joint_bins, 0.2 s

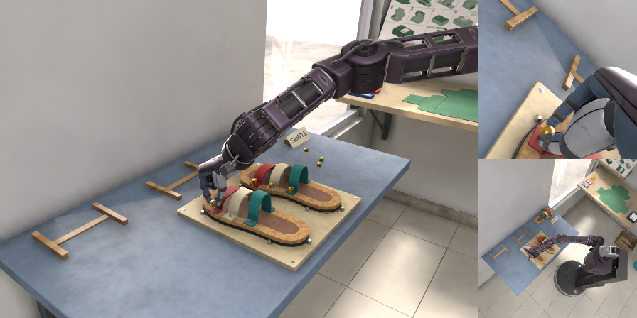R joints 83 -1 -114 45 61 -65 93, 659 -15 56, 1 -1 -100, 86 -51 2, 2, tips 12 27 105, 13 48 106, 5 37 57, -8 34 51, -18 34 46. Torso joints 721. Base. Camera 521 714 513, 10 -89 -44, -99 -12 2

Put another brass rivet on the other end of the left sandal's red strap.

128 130 128 131 127 128 129 0 128 128 128 128 128 128 128 128 128 128 128 128 128 128 128 128 128 128 128
